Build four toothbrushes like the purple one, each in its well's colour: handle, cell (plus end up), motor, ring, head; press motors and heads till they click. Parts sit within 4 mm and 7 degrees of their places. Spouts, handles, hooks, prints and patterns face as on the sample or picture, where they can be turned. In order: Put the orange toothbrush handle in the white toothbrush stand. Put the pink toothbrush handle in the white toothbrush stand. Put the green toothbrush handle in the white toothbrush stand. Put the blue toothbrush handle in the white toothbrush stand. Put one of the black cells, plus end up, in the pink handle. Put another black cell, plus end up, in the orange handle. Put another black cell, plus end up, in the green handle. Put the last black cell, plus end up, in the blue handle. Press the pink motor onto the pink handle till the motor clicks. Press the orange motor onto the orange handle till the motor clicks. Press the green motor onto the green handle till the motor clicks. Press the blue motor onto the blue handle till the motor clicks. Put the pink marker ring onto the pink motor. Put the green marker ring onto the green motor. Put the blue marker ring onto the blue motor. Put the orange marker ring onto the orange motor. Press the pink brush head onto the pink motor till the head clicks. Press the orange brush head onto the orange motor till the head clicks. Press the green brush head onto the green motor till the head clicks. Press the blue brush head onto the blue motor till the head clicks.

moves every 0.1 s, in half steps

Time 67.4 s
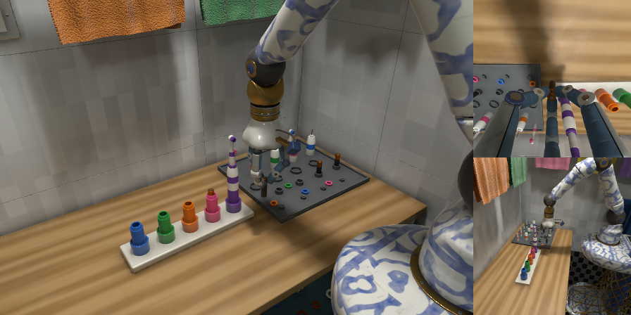C530 R511608415500600501400500493009t500487646i510506647m489506646e549491370

R438482410
R432482417
R424482432500498500500
R413482452
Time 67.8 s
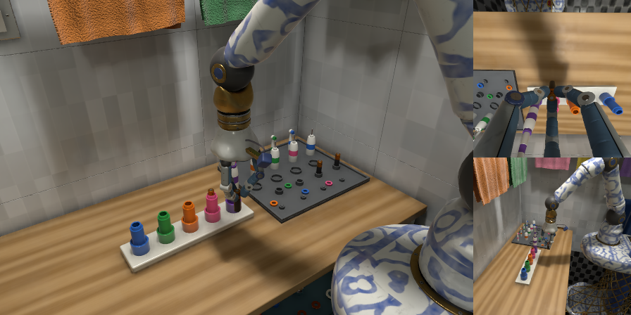C530 R495605398501600501400501492009t500487646i510506647m489506646e546490362

R407484483e454524493
R406486520e446536509
R416490547e446542526
R430498565e452546538
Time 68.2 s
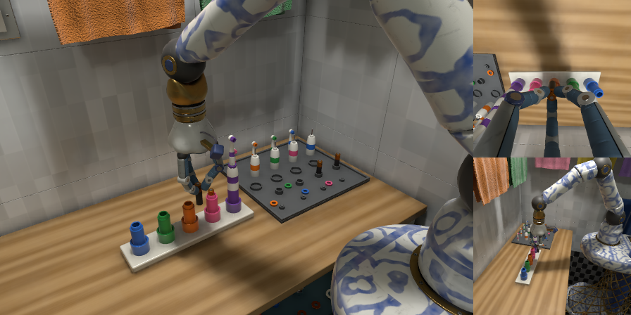C530 R476602403501600500400501492009t500487646i510506647m489506646e535497363

R450508560e460544536
R470520540
R487520519
hold
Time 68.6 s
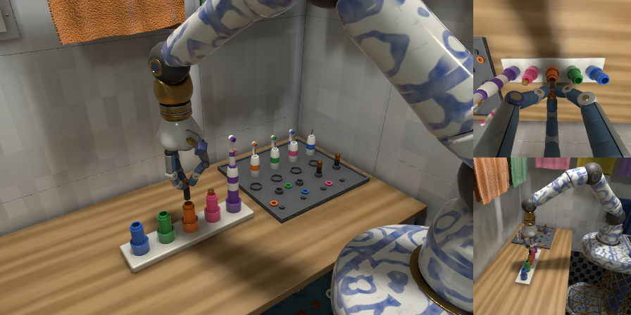C530 R470605410501600500400501492009t500487646i510506647m489506646e528505369

hold
hold
hold
R500508500
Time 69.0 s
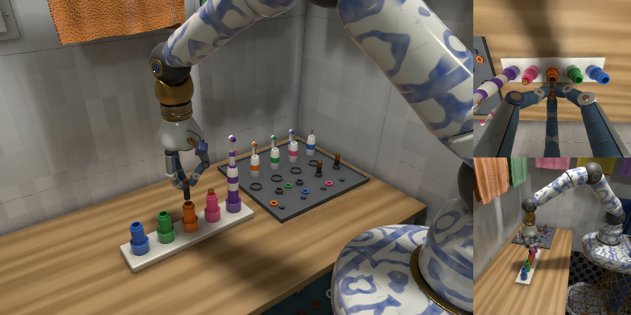C530 R470605410500600500400500492009t500487646i510506647m489506646e529504369

R500516500502500500500i487491492m514492492
R500518500
R502514500
R502516499
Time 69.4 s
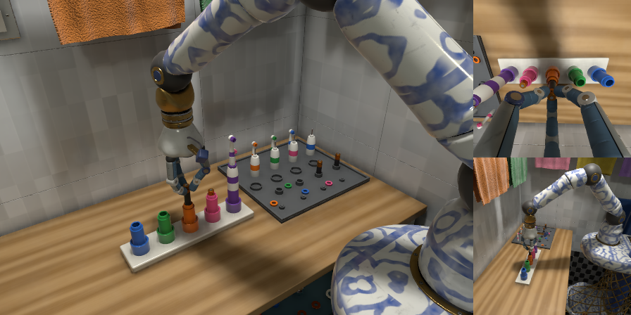C530 R470609410500600501400500492009t500487646i510506647m489506646e528505369

R500520500
R500524500
R500526500
R500526500
